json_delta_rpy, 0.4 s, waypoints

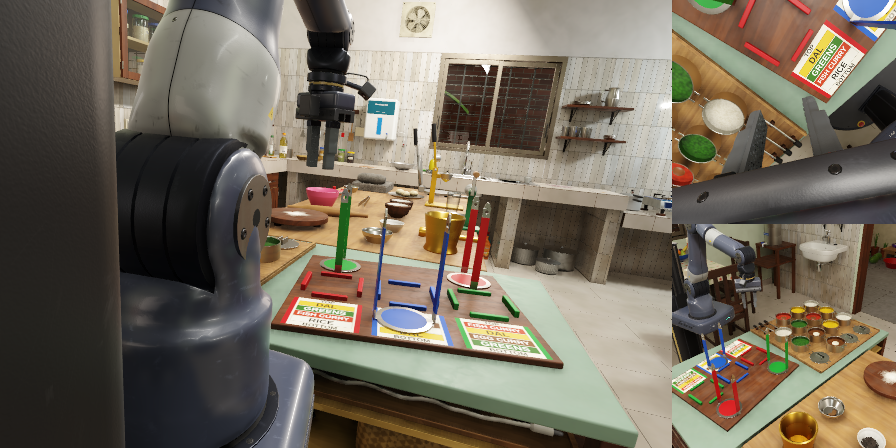R 499 -63 269, 0 0 -100, -71 -70 0, 36. Base. Camera -231 -127 316, 98 3 -22, 5 -99 9

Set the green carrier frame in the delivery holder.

{"arm": {"position": {"x": 75.3, "y": -28.5, "z": -3.2}, "rotation": {"roll": -0.3, "pitch": -0.3, "yaw": -28.1}}, "base": {"forward": 0.0, "left": -0.1, "turn_left": 0.0}}
